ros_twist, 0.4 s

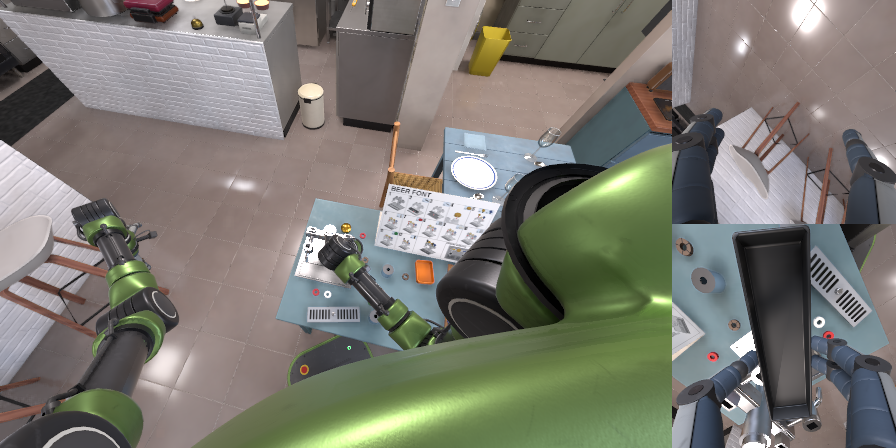R 369 -193 972, 0 2 -100, -39 92 2, 53, tips 0 -35 145, 12 35 146, -12 35 146. L 688 443 1044, 45 16 -88, -89 4 -45, 126, tips 0 75 145, 12 -74 147, -12 -74 147. Base. Head -23 60. Camera 95 -26 1819, 46 -20 -87, -40 -92 0

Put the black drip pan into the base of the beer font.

right_twist: {linear: {x: 0.055, y: 0.178, z: -0.067}, angular: {x: 0.00, y: 0.00, z: 0.93}}
right_gripper: {position: 0.038}
right_thumb: {thumb_x: 0.000, thumb_y: 0.000, thumb_z: 0.000}
right_index: {index_x: 0.000, index_y: 0.000, index_z: 0.000}
right_middle: {middle_x: 0.000, middle_y: 0.000, middle_z: 0.000}
left_twist: {linear: {x: 0.000, y: 0.000, z: 0.000}, angular: {x: 0.00, y: 0.00, z: 0.00}}
left_gripper: {position: 0.126}
left_thumb: {thumb_x: 0.000, thumb_y: 0.000, thumb_z: 0.000}
left_index: {index_x: 0.000, index_y: 0.000, index_z: 0.000}
left_middle: {middle_x: 0.000, middle_y: 0.000, middle_z: 0.000}
cmd_vel: {linear: {x: 0.000, y: 0.000}, angular: {z: 0.000}}
head: {pan: 0.00, tilt: 0.00}
